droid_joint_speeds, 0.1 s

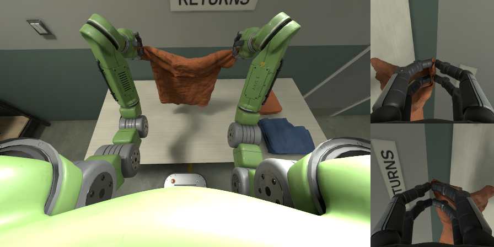R joints 6 5 65 82 143 121 -44, 643 -238 541, 80 -1 -59, -59 1 -80, 0, tips 19 -8 144, 18 5 142, -18 4 142, -18 -5 142. L joints 3 30 20 112 130 139 -54, 649 215 535, 80 -1 -60, 60 0 80, 0, tips 18 9 144, 18 -7 143, -18 -8 144, -18 9 144. Torso joints 847. Base. Head 0 63. Camera 96 0 873, 45 0 -89, 0 -100 0

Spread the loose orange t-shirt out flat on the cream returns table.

[-0.01, 0.16, -0.33, -0.15, 0.24, -0.39, 0.12, 1.00, 0.000, 0.000, 0.000, 0.000, 0.000, 0.000, 0.000, 0.000, 0.000, 0.000, 0.000, 0.000, -0.02, 0.07, -0.28, -0.17, 0.33, -0.53, 0.37, 1.00, 0.000, 0.000, 0.000, 0.000, 0.000, 0.000, 0.000, 0.000, 0.000, 0.000, 0.000, 0.000, 0.000, 0.000, 0.000, 0.00, 0.00, 0.00]
